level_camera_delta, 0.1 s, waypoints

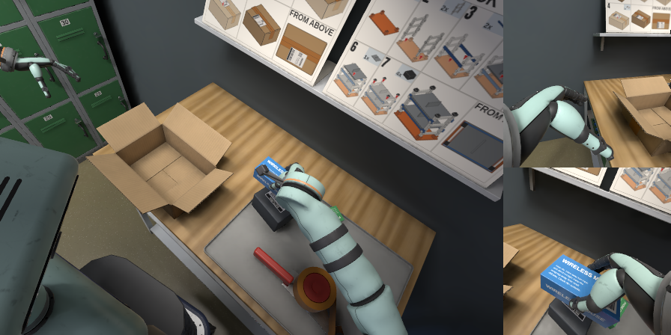R 136 569 365, -33 90 28, 66 0 75, 51, tips 12 11 105, 18 74 107, 4 74 105. L -506 566 649, 61 71 -36, -51 0 -86, 81, tips 13 10 103, 18 -89 104, 3 -90 105. Base. Camera 793, 9 82 57, 99 -11 0

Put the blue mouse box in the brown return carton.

R409498538501493500485t503535490i500485500m500482497 L500500499t500500500i500500500m500500500 B500499500
